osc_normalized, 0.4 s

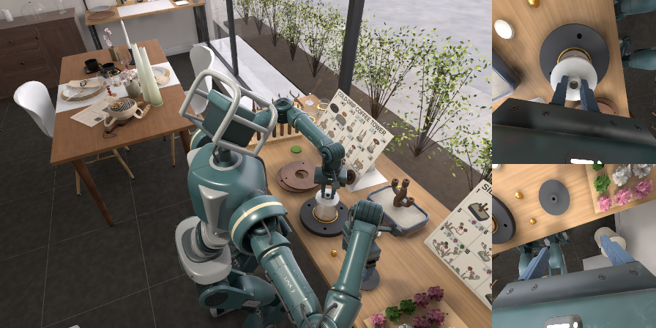R 268 -370 216, 0 0 -100, -12 -99 0, 97. L 393 -56 133, 1 0 -100, -80 60 -1, 24. Base. Camera -167 -745 1053, 25 71 -66, 92 -38 -7

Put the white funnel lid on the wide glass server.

[0.000, 0.000, 0.000, 0.000, 0.000, 0.000, -0.76, 0.002, -0.004, -0.038, 0.000, 0.000, 0.000, 0.74, 0.000, 0.000, 0.000]
